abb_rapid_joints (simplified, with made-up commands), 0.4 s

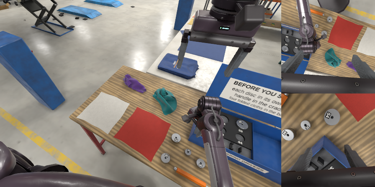R joints 12 0 -13 95 7 -106 58, 501 -148 136, 1 -1 -100, 78 62 1, 73. L joints 165 -9 -140 88 -13 75 -152, 441 -53 550, 0 0 -100, 0 100 0, 110. Torso joints 910. Base. Head 17 49. Camera 130 22 758, 63 20 -75, 30 -96 0
T_ROB_R: MoveAbsJ [12.1,-0.2,-13.2,95.0,6.5,-106.0,58.1], v10, fine, tool0;
T_ROB_R: g_MoveTo 72.5;
T_ROB_L: MoveAbsJ [165.0,-8.6,-139.9,87.6,-12.8,75.2,-151.6], v10, fine, tool0;
T_ROB_L: g_MoveTo 110.0;
Set_torso [910.1];
Set_base [0.0,0.0,0.0];
Set_head [17.2,48.7];

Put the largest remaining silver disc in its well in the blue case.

T_ROB_R: MoveAbsJ [9.6,-1.1,-21.1,93.1,10.6,-102.3,67.2], v200, fine, tool0;
T_ROB_L: MoveAbsJ [165.0,-8.6,-139.9,87.5,-12.8,75.2,-151.7], v10, fine, tool0;
